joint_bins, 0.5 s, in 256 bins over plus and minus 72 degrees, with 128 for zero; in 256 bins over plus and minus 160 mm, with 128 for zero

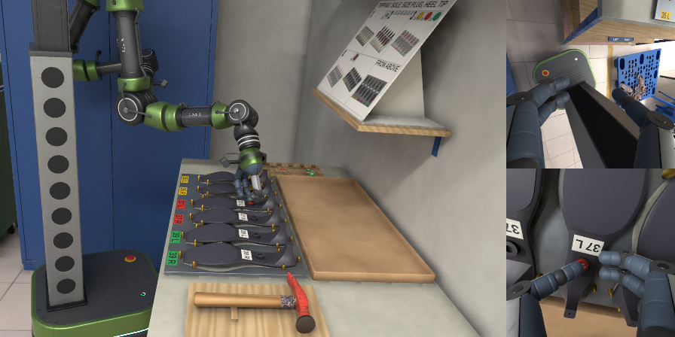R joints 46 0 101 -29 -71 -134, 347 -567 828, 1 -2 -100, 0 100 -2, 18, tips 0 -17 129, 12 18 131, -12 18 131. L joints -15 -35 138 65 -99 90, 195 28 932, -3 -42 -91, -43 -81 39, 58, tips 0 39 146, 12 -37 147, -12 -37 147. Torso joints 654. Base. Camera -158 -1576 1321, 43 84 -33, 90 -42 9

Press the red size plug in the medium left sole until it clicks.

117 132 137 128 115 118 48 128 129 126 128 128 128 128 128 128 129 128 128 128 128 127 118 128 128 128 128 128 128 128 128 128 128 128 128 128
